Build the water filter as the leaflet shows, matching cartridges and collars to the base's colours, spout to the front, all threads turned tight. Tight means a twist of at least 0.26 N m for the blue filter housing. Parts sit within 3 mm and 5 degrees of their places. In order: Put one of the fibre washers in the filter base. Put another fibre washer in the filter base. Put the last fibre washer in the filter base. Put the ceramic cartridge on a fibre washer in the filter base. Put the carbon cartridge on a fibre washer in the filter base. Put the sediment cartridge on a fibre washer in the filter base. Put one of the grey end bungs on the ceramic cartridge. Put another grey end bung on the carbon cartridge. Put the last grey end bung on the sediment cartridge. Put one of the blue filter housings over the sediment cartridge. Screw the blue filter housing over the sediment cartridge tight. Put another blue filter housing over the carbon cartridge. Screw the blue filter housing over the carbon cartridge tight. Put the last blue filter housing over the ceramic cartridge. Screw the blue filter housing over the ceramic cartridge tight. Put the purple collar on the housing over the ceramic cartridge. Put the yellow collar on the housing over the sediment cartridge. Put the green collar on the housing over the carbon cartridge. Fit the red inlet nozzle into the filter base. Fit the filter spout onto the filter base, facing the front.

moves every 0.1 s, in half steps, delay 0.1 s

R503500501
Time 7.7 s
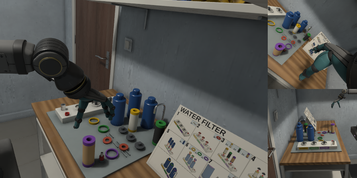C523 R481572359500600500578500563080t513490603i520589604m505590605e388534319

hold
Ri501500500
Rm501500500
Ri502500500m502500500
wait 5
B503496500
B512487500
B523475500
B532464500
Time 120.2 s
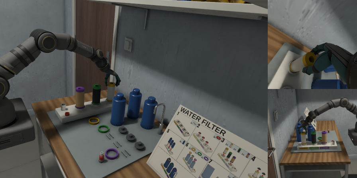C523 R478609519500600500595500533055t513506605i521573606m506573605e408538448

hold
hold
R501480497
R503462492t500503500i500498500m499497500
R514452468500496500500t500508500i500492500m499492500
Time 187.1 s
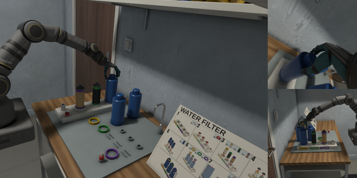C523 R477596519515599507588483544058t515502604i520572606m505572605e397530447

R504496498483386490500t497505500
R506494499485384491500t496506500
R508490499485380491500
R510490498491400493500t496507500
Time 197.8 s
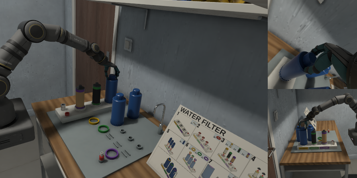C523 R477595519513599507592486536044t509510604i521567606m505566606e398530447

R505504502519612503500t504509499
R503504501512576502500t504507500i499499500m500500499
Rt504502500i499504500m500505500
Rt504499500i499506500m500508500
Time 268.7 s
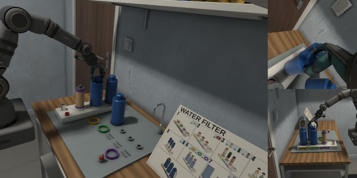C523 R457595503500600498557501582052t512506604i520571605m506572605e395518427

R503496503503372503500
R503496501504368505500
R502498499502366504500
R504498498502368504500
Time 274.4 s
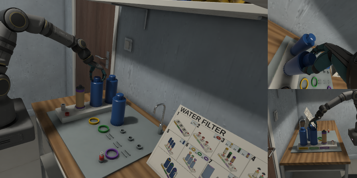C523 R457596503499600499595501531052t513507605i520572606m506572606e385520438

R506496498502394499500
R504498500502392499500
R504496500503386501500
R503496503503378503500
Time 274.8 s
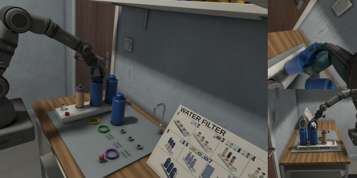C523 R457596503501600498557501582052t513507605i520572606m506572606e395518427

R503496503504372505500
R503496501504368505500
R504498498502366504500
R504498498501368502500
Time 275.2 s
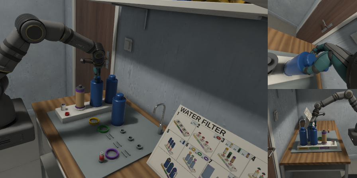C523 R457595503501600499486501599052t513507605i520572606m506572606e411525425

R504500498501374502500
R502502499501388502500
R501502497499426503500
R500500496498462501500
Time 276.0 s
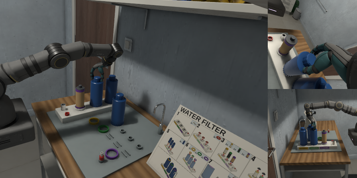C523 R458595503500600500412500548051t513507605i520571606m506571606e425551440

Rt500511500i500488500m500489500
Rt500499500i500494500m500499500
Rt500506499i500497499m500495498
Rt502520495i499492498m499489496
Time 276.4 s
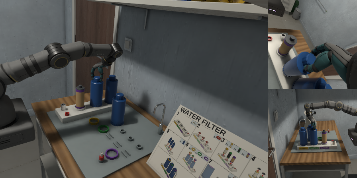C523 R457595503500600500412500548037t513513605i520562606m506563606e425551439

Rt503533490i498486496m499484494
Rt503533489i498484496m499483494
Rt503534488i498482495m500481493
Rt503533488
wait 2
R499498498500506500500
R500498500500538500500
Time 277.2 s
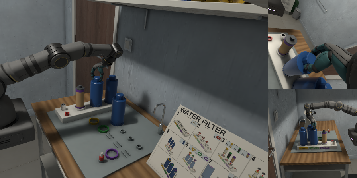C523 R458595503500600500412500548034t513516604i520562605m506563605e425551439

R500498500500576500500
R499498498500608500500
R499498498500626500500
R499498498500632500500
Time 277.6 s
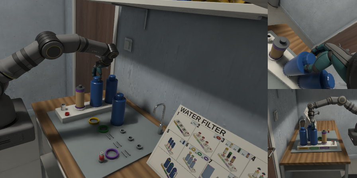C523 R457595503500600499442500581034t512515604i521562605m506562605e422539431

R501500497500634500500
R501500497502632499500
R501500497499628498500
R501500497499622498500
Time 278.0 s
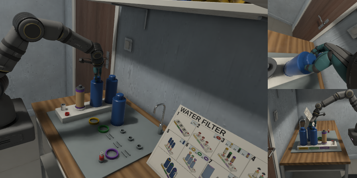C523 R457596503500600499517501598034t511516604i521561605m506562605e407523424

R499500498500614500500
R499500498502608499500
R499500498500608500500t506533488
R499500498499612498500
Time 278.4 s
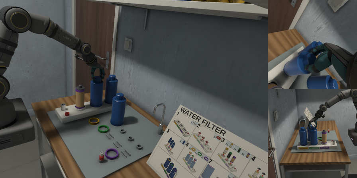C523 R457596503499600500576501565034t511516604i521562605m506563605e393518429

R499500498497618499500
R500500500497626497500
R500498500497632497500
R500498500497636497500
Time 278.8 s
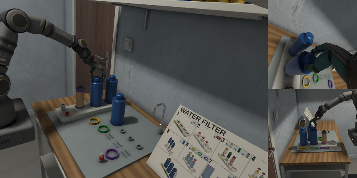C523 R458596503499600501600501500034t513516604i521562605m506562605e385521441

R500498500497636499500
R500500500497634499500t505532489m499482494
R497500499497606499500t502516497i499492499m499491498
R497500499498562501500t501500500i500501500m500499500
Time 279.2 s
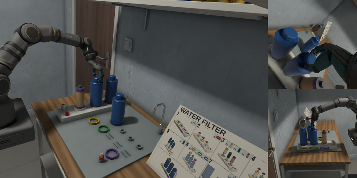C523 R458596503500600501569500428034t513515604i521562605m506562606e387536457

Rt500499500m500501500
Rt500499500i500501500m500501500
Rt500498500i500502500m500502500
Rt500497500i500503500m500503500
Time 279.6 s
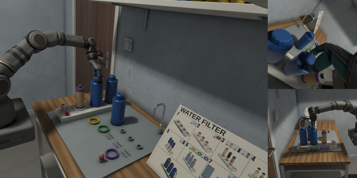C523 R457596503500600500556500417039t513513605i521564606m506565606e392544461

Rt500492499i499509499m500509499
Rm500507499
Rt500496500i499505500m500504499
Ri500501500
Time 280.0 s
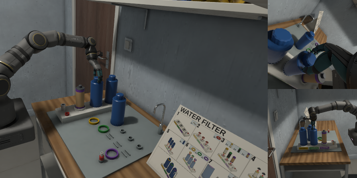C523 R457596503500600500556500417053t513507604i520572605m506572605e392544461

R504498498500474500500i500499500m499499500
R504498498500430500500i500499500
R502498499500390500500
R499498498500370500500
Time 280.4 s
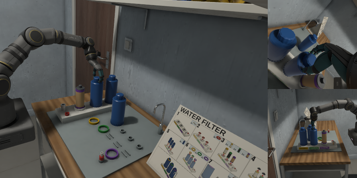C523 R458596503500600500573500432053t513506604i520572605m505572605e390540460

R499498498500366500500
R499500498502366499500
R499500498502370499500
R499500498502374499500
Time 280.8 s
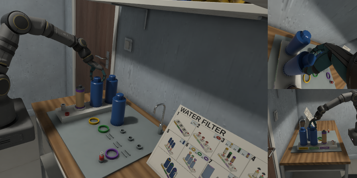C523 R457596503500600499600501504052t513506604i520572605m505571605e384524445

R502498499500382500500
R504498498500388500500
R504498500500394500500
R504498498503392501500
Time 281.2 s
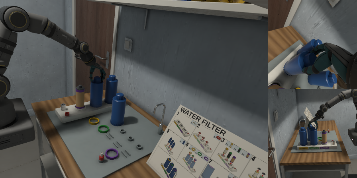C523 R457596503500600498573501568052t513506604i520572605m505571605e390518431

R504496500503386501500
R504496500503378503500
R503494503503370503500
R503496503504366505500
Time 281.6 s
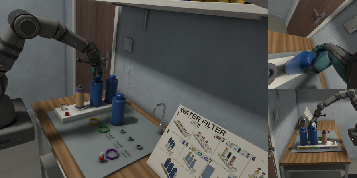C523 R457596503502600498514502599052t513506604i520572605m505571605e403521424

R504498500502364506500
R504500498502368504500
R503500497501374502500
R501500497501392502500
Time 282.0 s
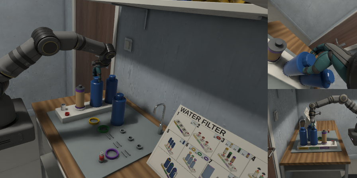C523 R457595503501600500438500579052t513506604i520572605m505571605e420535428

R501502497498430501500
hold
hold
Rt500504500i500496500m500496500
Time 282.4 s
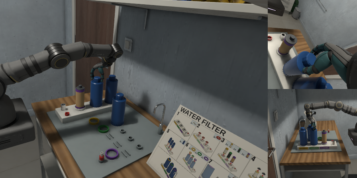C523 R458596503500600500412500548052t513506604i520572605m505571605e426551439

R499498498500500500500t500510500i500490500m500491500
Rt500512500i500488500m500488500
Rt500511500i500488500m500489500
Rt500503500i500499500m500499500
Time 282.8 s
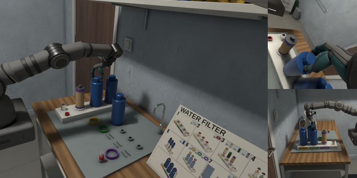C523 R457596503500600500412501548037t513514605i520563605m505564606e426551439

Rt501516497i499495499m500494498
Rt502529491i498489497m500488495
Rt503532489i498485496m500485494
R500500500500510500500t503534488i498482496m500483494
R500498500500542500500t503533488i498482495m500481493
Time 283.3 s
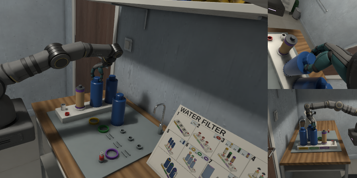C523 R458596503500600500412501548034t513516604i520563605m505563605e426551439

R500498500500578500500
R500498500502602499500m499482494
R499500498502608499500e439396439
R500500500502610499500
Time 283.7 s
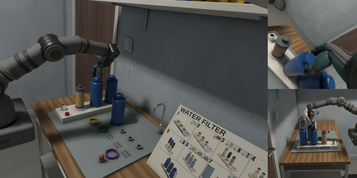C523 R457596503500600499435501576034t512516605i521562605m506563605e423539430

R502500499500610500500
R502500499500610500500
R502500499500606500500
R502500499502596499500
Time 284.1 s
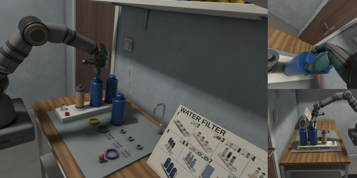C523 R457596503500600499495501600034t512516605i521562605m505563605e410524424

R502500499502584499500
R501500497502578499500
R501500497500576500500t506533488
R502500499500576500500
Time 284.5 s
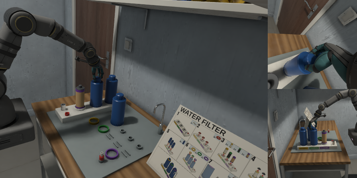C523 R457596503500600500547500588033t510516604i521562605m505563605e398519426

R504500498500576500500t510533488m499481493
R503500497500578500500
R505498496502572499500t513533488
R505498496502550499500
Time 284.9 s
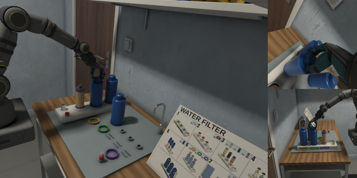C523 R457596503500600500580500560033t506517604i522561605m506564605e390518432

Rt516533488m498480493
hold
R504498494498506501500t520533488i495484496
hold
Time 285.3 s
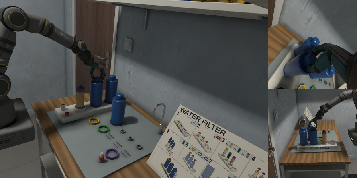C523 R457596504501600501590499543032t504517603i523560605m505564606e387519435

Rt521534487i495484495
hold
R504498494498512501500t522534487i495483495
R504498494498528501500t523534486
R504498494500542500500
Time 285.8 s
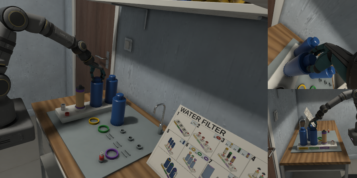C523 R457596504501600500590499543032t504517604i522560605m505564606e386519435

R504498494500536500500
Rt512532487m500479492
Rt490516494i499488496m501483494
Rt487499502i499493497m501487495
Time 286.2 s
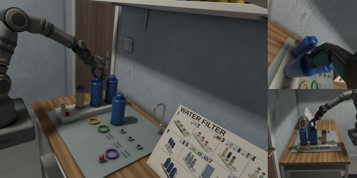C523 R458596505501600501596499527003t529542595i519554604m504561605e385520439

R497498482499504503500t487491506i500496499m500490497
Rt487486507i499499499m500492497
Rt487482508i500501500m500495498
Rt490481507i500502500m500495498
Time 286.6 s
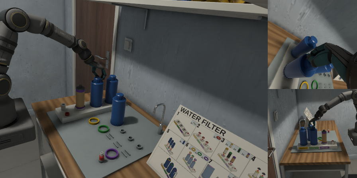C523 R458596505501600501597499526001t527544596i520554604m505561605e385520439

Rt490477508i500506501m500500499
Rt489472507i500512501m500506500
R498502486t489471506i500514501m500509500
Rt488479502i500512500
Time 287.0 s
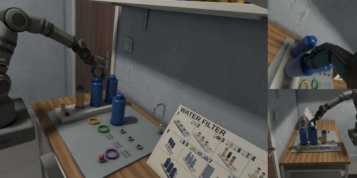C523 R457596504501600500597499525025t527525603i520561605m505565605e385520439

Rt489488499i500507500
Rt494496499i500502500
Rt497500500
R502500499500490500500t500502500
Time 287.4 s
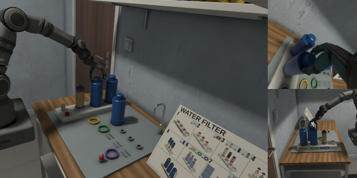C523 R457596503500600500597500525054t512505604i520573605m505572605e385520438

R502502499500460500500
R501502497498428501500
R501500497498408501500
R501498497500400500500
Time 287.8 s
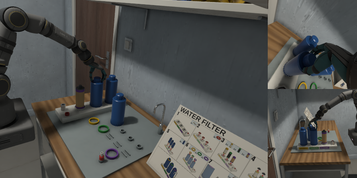C523 R457596503500600499590500543052t512507604i520572605m505572605e387519435

R504496498502400499500
R504494500503408501500
R503494501503438501500
R501496502503468501500
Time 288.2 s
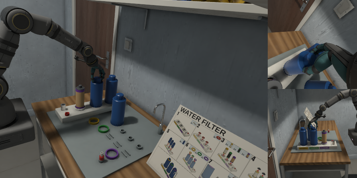C523 R457596503501600499552501585052t512507604i520572605m505572605e397518427

hold
Rt500504500i500496500m500496500
Rt500510500i500491500m500490500
Rt500512500i500488500m500488500
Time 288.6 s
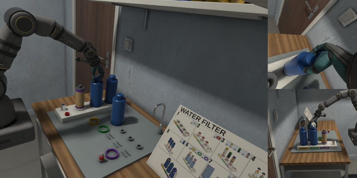C523 R457596503500600500540500592051t512507604i520571605m505571605e400519425

Rt500511500i500488500m500489500
Rt501504500i500499500m500498499
Rt502517497i499494499m500493497
Rt503529491i498488497m500487495
Rt503532489i498485496m500485494
R500500500500506500500t503534488i498482495m500482494
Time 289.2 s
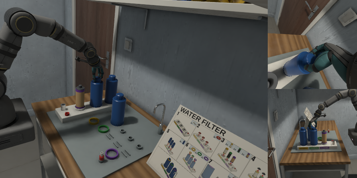C523 R457596503500600500540500592035t513516605i520563606m505563605e400519425

R500500500500526500500t503533488m500481494
R500500500500546500500
R502500499500560500500
R502500499500564500500
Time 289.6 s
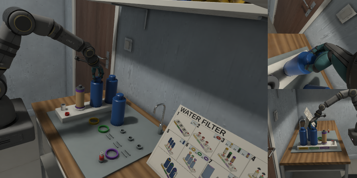C523 R457596503500600500551500586034t510517604i521562605m506564605e397518426

R504500498500564500500t510533488m498480493
R505500496500560500500t514533488
R507498495500542500500t518533488
R506498493500524500500t522532488i496487496
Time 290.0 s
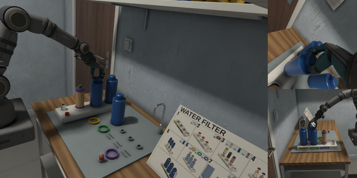C523 R457596504500600500577500563031t500518603i522559605m507564606e390518431

Rt524532489
hold
Rt523531489i495485496m498481493
R501498497500510500500t524530489
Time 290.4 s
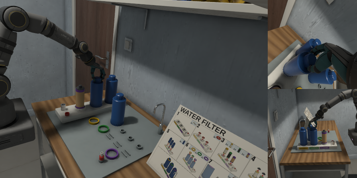C523 R457596503500600500583500556031t502518603i522561605m506563606e389518432

R501500497500526500500m498482493
R502498499500540500500
R500498500500534500500
R494498507500520500500i496482495m499488496
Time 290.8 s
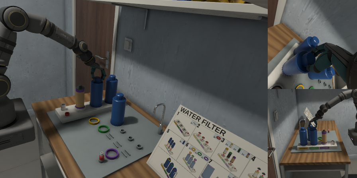C523 R458596502500600500589500545029t506518604i521563605m505559604e388518434

hold
Rt516528489m500497499
hold
Rt511519495i499488498m501498500
Rt503504500i500497500m500499500
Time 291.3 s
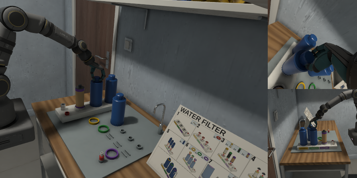C523 R458596501500600500592500540025t511520604i519562605m504553603e387519435

Rt499499500i501501500m499501500
Rt500498500i501501500m499502500
Rt501498500i500502500m500502500
Rt503498500i500502500m501502500
